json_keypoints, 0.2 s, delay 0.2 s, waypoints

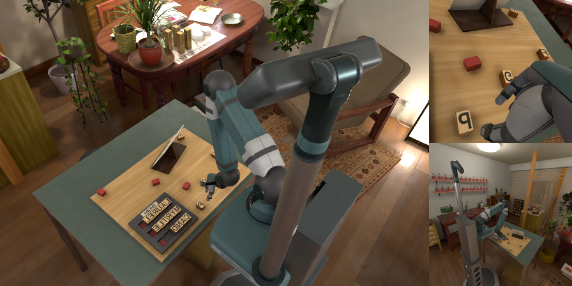R 366 -63 77, 5 31 -95, 73 -66 -17, 21, tips 15 22 124, 16 72 126, 6 43 74. Base. Camera -179 559 1247, 45 -53 -72, -75 -66 3
{"arm": {"points": [360.3, -100.2, 191.3, 351.5, -49.8, 80.9, 381.4, -76.6, 73.8], "thumb": [15.0, 21.9, 124.3], "index": [15.7, 72.2, 125.8], "middle": [6.3, 43.2, 74.1]}, "base": [0.0, 0.0, 0.000]}

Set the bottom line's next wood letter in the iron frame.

{"arm": {"points": [341.1, -230.7, 188.9, 350.5, -171.9, 82.7, 366.6, -208.6, 71.9], "thumb": [14.3, 21.4, 124.2], "index": [15.7, 71.8, 125.7], "middle": [6.3, 43.2, 74.3]}, "base": [0.4, 0.0, 0.000]}
